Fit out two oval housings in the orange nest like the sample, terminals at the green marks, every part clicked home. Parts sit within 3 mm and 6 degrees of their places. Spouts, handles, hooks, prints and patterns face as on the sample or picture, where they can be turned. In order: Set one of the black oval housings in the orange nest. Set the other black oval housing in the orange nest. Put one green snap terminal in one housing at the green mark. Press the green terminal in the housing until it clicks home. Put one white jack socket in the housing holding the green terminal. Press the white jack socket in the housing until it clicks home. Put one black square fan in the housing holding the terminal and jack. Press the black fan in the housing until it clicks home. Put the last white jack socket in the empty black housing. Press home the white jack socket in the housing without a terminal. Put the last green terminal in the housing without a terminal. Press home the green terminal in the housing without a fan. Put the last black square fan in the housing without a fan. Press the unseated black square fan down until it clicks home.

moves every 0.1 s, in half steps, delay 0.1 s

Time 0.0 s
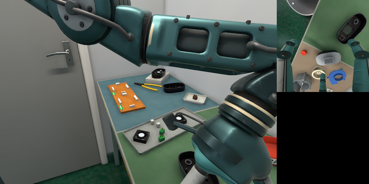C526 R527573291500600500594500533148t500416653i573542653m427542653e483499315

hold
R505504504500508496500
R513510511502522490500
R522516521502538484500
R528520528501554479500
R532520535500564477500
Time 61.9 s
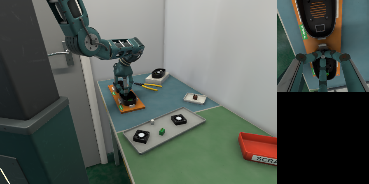C526 R479593442500600500595500469013t500486652i513507652m486508653e454520388

R500500500
R500498500t500497501i504502501
R500494500
R499490502
R499490502
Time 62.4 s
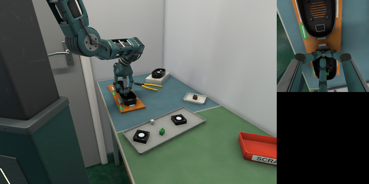C526 R479592442500600500595500470016t500485652i515509652m486508653e454520388

R500492500t500497501m498501500
R500492500t500497500i499500500
R500492500t500498500
hold
hold
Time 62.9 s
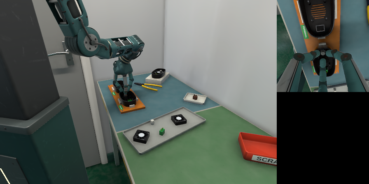C526 R479590442500600500595500469020t500481653i516509653m485509653e454520388

Rt500501500
hold
Rt500504500i497499500m503498500
Rt500506500i496497500m505497500
Rt500506500m505497500
Rt500506500i495497500m506497500
Rt500506500i495497500m506497500
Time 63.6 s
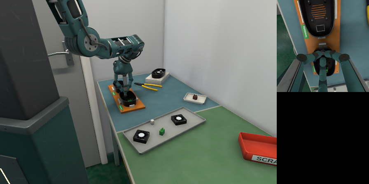C526 R479590442500600500595500469010t500488653i512507653m489507653e454520388

Rt500506500i495497500m506497499
R501502498t500505500i495497500m505497499
Rt500502499i498499499m503498499
R500502500t500506497i494497497m507496496
R500502500i494496496m508495496
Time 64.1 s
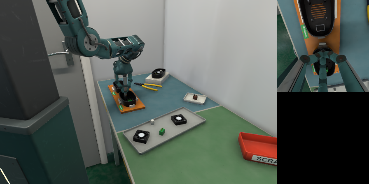C526 R479590442500600500595500469000t500492654i508505653m493504654e454520387

R500502500
R500504500
R500504500
R500506500
R500508500m506496496
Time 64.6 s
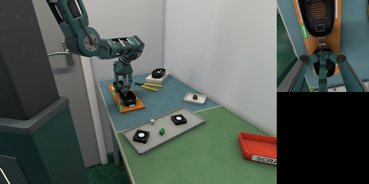C526 R479591442500600500595500470000t500493653i507504653m493504654e454520388

R500510500
R501514498t500508496i491495495m509495494
R501518496t500509496i490494495m511494494
R503524497t500510495i489494494m512493493
R503528497i488493493m513492492
